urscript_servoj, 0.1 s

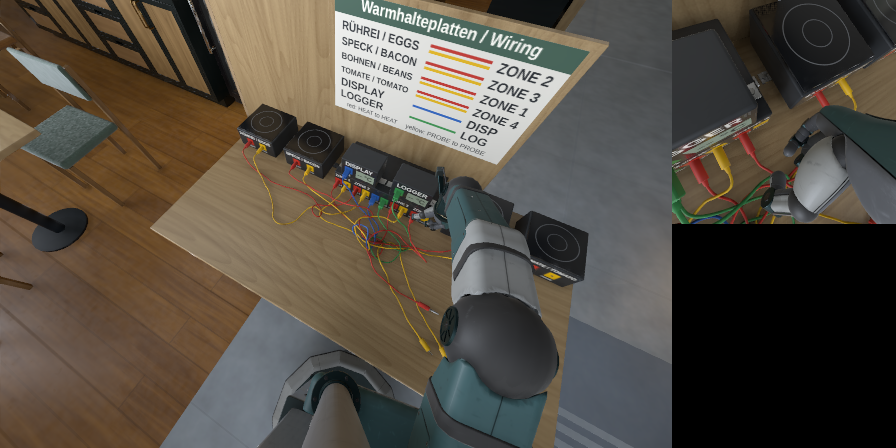R joints -88 55 68 48 79, 44 662 898, -59 3 -81, 79 21 -57, 13, tips 17 27 106, 17 67 107, 6 44 74. Torso joints 646. Base. Head 108 62. Camera -80 235 1579, -15 45 -88, 95 31 0
servoj([-1.5402, 0.9623, 1.1906, 0.8345, 1.3875])
rq_move(221)
set_thumb([0.017, 0.027, 0.106])
set_index([0.017, 0.067, 0.107])
set_middle([0.006, 0.044, 0.074])
set_torso([0.646])
set_base([0.000, 0.000, 0.0000])
set_head([1.8905, 1.0819])

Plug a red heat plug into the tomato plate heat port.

servoj([-1.5372, 0.9881, 1.1308, 0.8903, 1.1008])
rq_move(222)
set_middle([0.006, 0.043, 0.074])
set_base([0.000, 0.000, -0.0002])
